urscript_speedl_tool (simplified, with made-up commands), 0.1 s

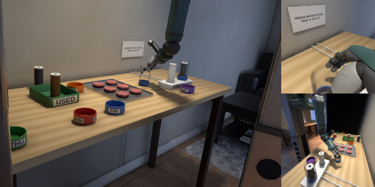R 56 275 1319, -61 77 21, 32 0 95, 69, tips 15 6 125, 21 90 126, 4 90 125. Camera 361, 3 30 95, 99 -11 0

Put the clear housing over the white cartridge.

speedl(in_tool([0.000, -0.003, 0.002, 0.00, 0.00, 0.00]), a=5)
rq_move(70)
set_thumb([-0.001, 0.018, 0.000])
set_index([0.000, -0.012, -0.003])
set_middle([0.000, -0.023, 0.000])
